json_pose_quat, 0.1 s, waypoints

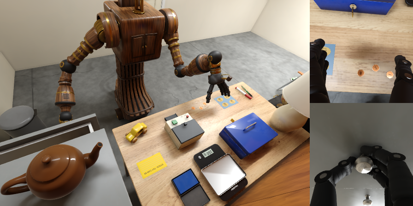R 524 -633 68, 100 -7 0, 7 100 0, 19, tips 0 -17 143, 23 7 142, 0 19 146, -23 9 143. L 697 236 310, 57 0 -82, 0 -100 0, 126, tips 0 76 145, 23 -74 147, 0 -74 147, -23 -74 147. Camera 1033 -450 916, -54 38 -75, 47 88 11
{"right": {"position": [0.524, -0.633, 0.068], "rotation": [0.706, 0.025, 0.707, -0.024], "gripper": 0.019, "thumb": [0.000, -0.017, 0.143], "index": [0.023, 0.007, 0.142], "middle": [0.000, 0.019, 0.146], "ring": [-0.023, 0.009, 0.143]}, "left": {"position": [0.697, 0.236, 0.310], "rotation": [0.002, -0.954, 0.000, -0.299], "gripper": 0.126, "thumb": [0.000, 0.076, 0.145], "index": [0.023, -0.074, 0.147], "middle": [0.000, -0.074, 0.147], "ring": [-0.023, -0.074, 0.147]}}

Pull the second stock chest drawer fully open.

{"right": {"position": [0.475, -0.631, 0.068], "rotation": [0.708, 0.023, 0.705, -0.024], "gripper": 0.005, "thumb": [0.000, 0.001, 0.135], "middle": [0.000, 0.007, 0.142], "ring": [-0.023, 0.009, 0.142]}, "left": {"position": [0.697, 0.237, 0.310], "rotation": [0.000, -0.955, -0.001, -0.297]}}
